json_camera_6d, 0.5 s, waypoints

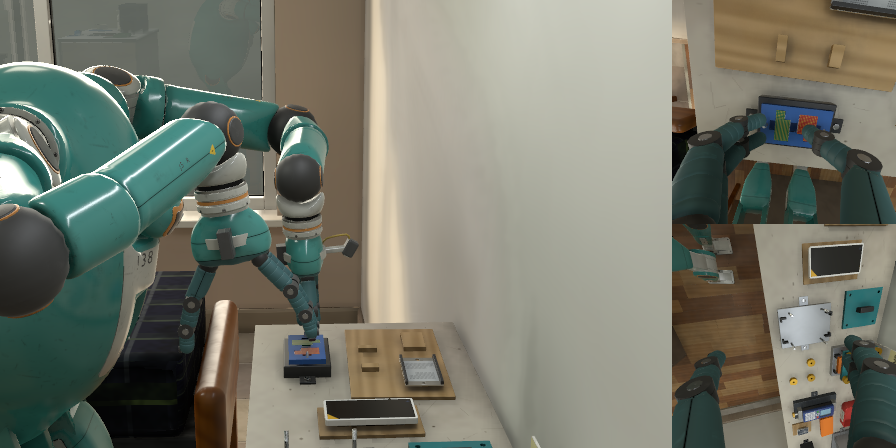R -102 125 1039, 16 96 24, 99 -15 -4, 126, tips 0 -75 146, 12 74 147, -12 74 147. L -41 154 1389, 6 95 32, 11 31 -94, 39, tips 0 29 146, 12 -27 147, -12 -27 147. Camera 1391, 1 -96 -27
{"right": {"position": [-0.102, 0.125, 1.039], "rotation": [-0.002, -0.239, 0.971, 0.987, -0.155, -0.036], "gripper": 0.126, "thumb": [0.000, -0.075, 0.146], "index": [0.012, 0.074, 0.147], "middle": [-0.012, 0.074, 0.147]}, "left": {"position": [-0.041, 0.154, 1.389], "rotation": [0.992, -0.094, 0.088, 0.113, 0.309, -0.944], "gripper": 0.039, "thumb": [0.000, 0.029, 0.146], "index": [0.012, -0.027, 0.147], "middle": [-0.012, -0.027, 0.147]}}

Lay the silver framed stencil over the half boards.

{"right": {"position": [-0.102, 0.125, 1.039], "rotation": [-0.002, -0.239, 0.971, 0.987, -0.155, -0.036], "gripper": 0.126, "thumb": [0.000, -0.075, 0.146], "index": [0.012, 0.074, 0.147], "middle": [-0.012, 0.074, 0.147]}, "left": {"position": [0.018, 0.162, 1.364], "rotation": [0.737, -0.398, 0.546, 0.464, -0.290, -0.837], "gripper": 0.068, "thumb": [0.000, 0.043, 0.145], "index": [0.012, -0.042, 0.146], "middle": [-0.012, -0.042, 0.146]}}
